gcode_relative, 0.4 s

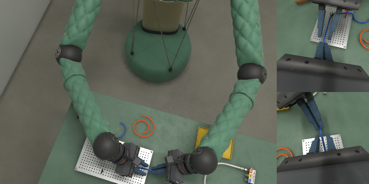R 974 -40 867, 25 64 -73, 97 -17 17, 22. L 976 2 872, 20 -70 -69, -94 7 -34, 5. Camera 1021 -62 1836, -34 -3 -94, -10 99 1

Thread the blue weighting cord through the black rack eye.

T1 G91 G1 X0.4 Y-1.9 Z0.1
T2 G91 G1 X0.0 Y0.3 Z0.2 A0.0 B0.0 C0.0 S0.1
